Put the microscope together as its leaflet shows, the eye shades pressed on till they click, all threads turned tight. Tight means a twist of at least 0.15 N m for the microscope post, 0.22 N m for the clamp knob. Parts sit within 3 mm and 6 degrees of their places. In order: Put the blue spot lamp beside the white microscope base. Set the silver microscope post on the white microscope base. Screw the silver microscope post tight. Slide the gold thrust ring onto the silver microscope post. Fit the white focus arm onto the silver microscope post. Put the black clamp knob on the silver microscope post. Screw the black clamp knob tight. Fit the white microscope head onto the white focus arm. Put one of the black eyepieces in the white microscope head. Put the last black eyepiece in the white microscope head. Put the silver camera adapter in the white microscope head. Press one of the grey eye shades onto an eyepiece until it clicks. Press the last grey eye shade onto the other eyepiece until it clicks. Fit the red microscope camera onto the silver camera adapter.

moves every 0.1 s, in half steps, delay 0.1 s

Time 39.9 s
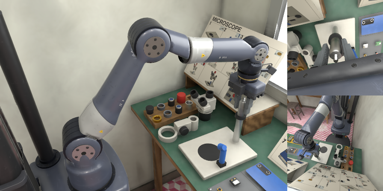C535 R576645430501600500561500421034e497564406

R497498499500396500500
R499500498498398501500
R500500500498398501500
R498498501500398500500
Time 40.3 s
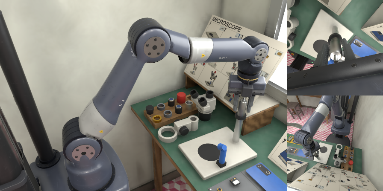C535 R576645430501600500599499487034e497565406

R497498499500398500500
R499498498500396500500
R499498498500396500500
R497498499500396500500
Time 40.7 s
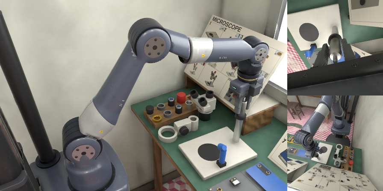C535 R576645430501600500580499561034e497565406

R497498499498398501500
R499498498497398499500
R499500498500414500500
R497500499500454500500
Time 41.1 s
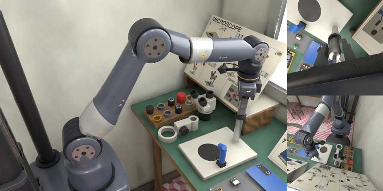C535 R576645430501600500513500599034e497565406

hold
hold
hold
R499498498500500500467
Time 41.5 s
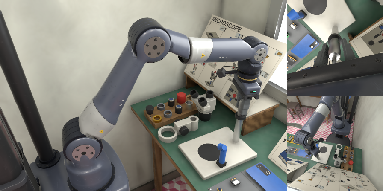C535 R576645430501600500493500600034e497564406

hold
hold
R498498501
R498498501500516500500
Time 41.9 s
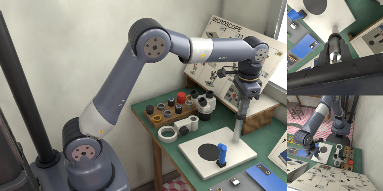C535 R576645430501600500493500600025e497565406

R498498501500556500500
R498498501500590500500
R498498501502602499500
R498498501502604499500
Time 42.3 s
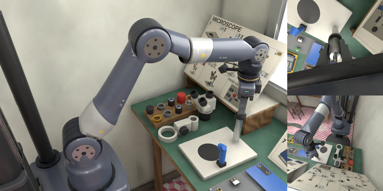C535 R576645430501600500539500592025e497565406

R498498501502602499500
R498498501501602497500
R498498501501602497500
R498498501501604497500
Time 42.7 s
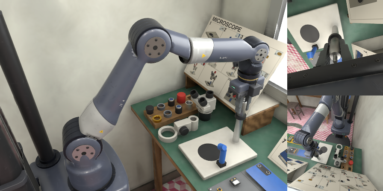C535 R576645430501600500592500538025e497565406

R498498501501604497500
R498498501501592497500
R498498501501566497500
R498498501501544497500
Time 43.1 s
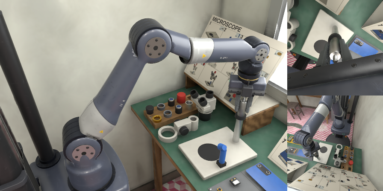C535 R576645430500600500595500468025e497565406

R498498501501536497500
R498498501501534497500
R498498501501534497500
R498498501501534497500
